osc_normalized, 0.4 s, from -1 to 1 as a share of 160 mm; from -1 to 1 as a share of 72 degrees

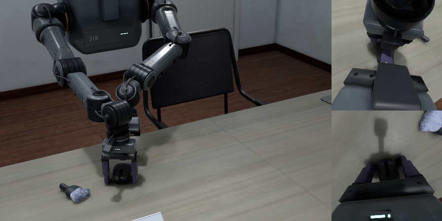R 731 -230 767, 7 -5 -100, -51 -86 0, 75. L 681 -201 812, 63 -39 -67, -52 -85 0, 0. Base. Camera 1921 -657 1557, -82 40 -41, 45 89 -2

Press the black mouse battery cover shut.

[-0.005, -0.002, 0.157, 0.006, -0.008, 0.001, -0.60, -0.068, 0.109, 0.106, 0.000, 0.000, 0.000, 0.15, 0.000, 0.000, 0.000]
